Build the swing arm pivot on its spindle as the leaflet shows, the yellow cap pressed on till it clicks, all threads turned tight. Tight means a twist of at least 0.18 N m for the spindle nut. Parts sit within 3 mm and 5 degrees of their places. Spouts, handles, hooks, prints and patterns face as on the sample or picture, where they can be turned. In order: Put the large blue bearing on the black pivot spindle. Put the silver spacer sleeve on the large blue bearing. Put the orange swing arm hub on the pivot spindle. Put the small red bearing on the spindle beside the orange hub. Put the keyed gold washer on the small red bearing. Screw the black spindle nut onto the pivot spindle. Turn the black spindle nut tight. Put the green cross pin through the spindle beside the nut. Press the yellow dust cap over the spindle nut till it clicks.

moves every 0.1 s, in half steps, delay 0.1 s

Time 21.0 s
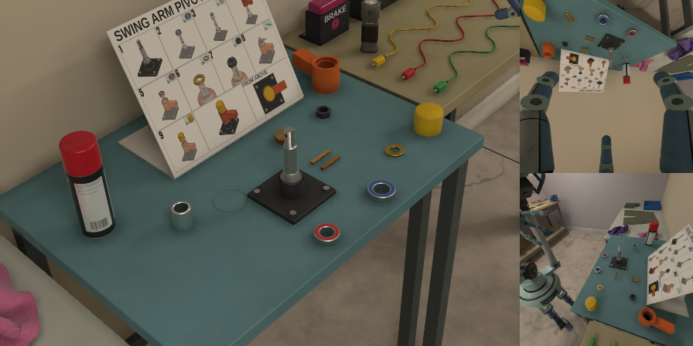C538 R605677551418553522451456424142t500418647i571541647m429541647e686687608

hold
B501502501
B504506505
B508511510
B512517515
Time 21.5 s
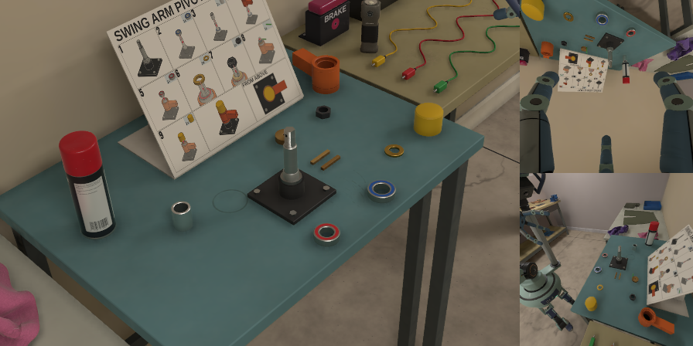C538 R604677550418552522452456424142t500418647i571541647m429541647e684687608

B515522520
B518526524
B521530527
B523533529
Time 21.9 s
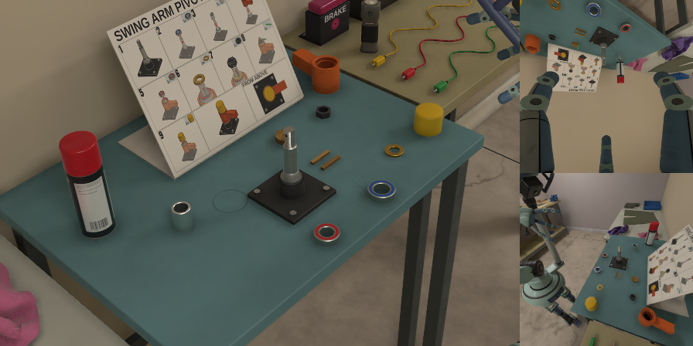C538 R591677548416552516457456421142t500418647i571541647m429541647e669687611

B523535531
B524537532
B524536532
B524536532
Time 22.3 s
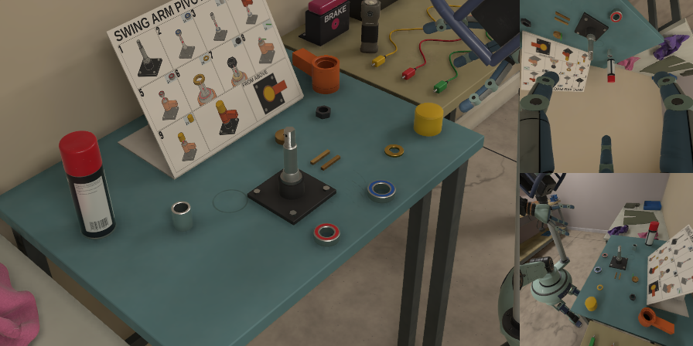C538 R572677542415553508465456417142t500418647i571541647m429541647e645687612

B523534531
B522532529
B519528526
B516524521
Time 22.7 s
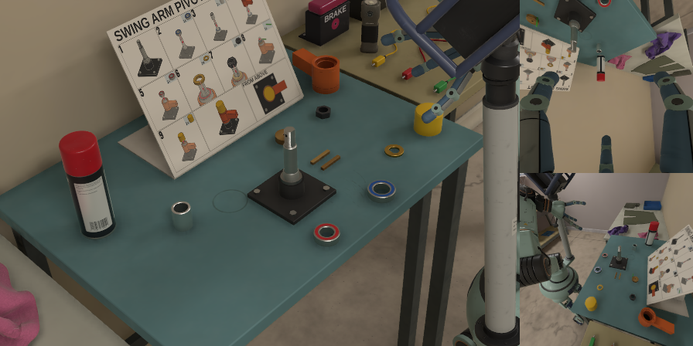C538 R554677535415553500473456414142t500418647i571541647m429541647e620687612

B513519517
B510514513
B507509509
hold
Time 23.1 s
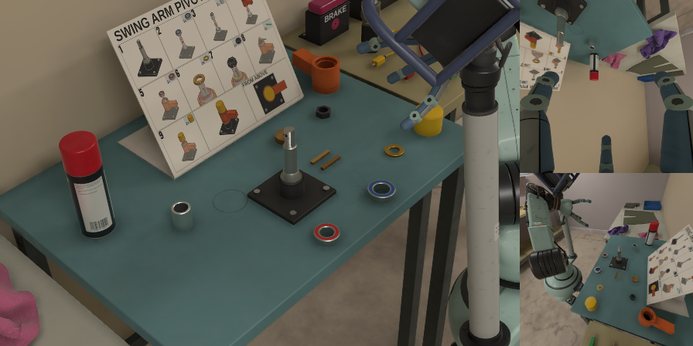C538 R545677531415553496477456413142t500418647i571541647m429541647e606687610

hold
hold
hold
hold
